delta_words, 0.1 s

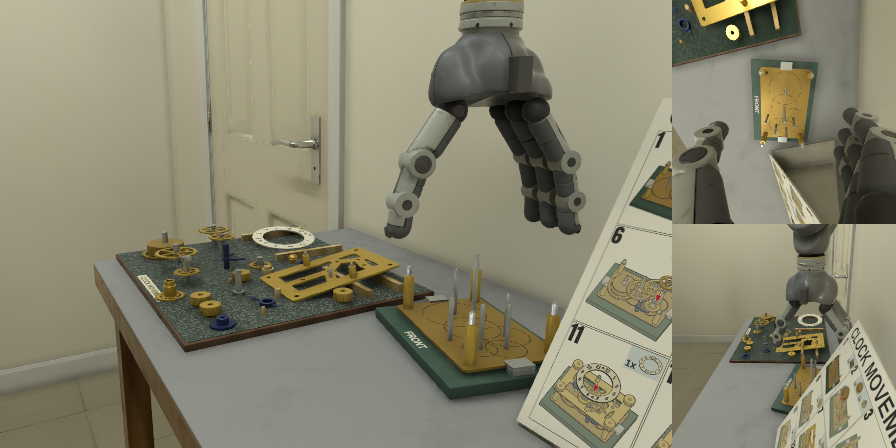R 148 118 570, 0 100 0, 96 0 27, 151, tips 0 -88 176, 30 86 178, 0 86 178, -30 86 178. Base. Camera 267, 0 22 97, 100 -1 0

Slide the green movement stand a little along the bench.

R left 1 down 19 near 1 tipaway 0 open 1t500500500i500500500m500500500r500500500 B500500500
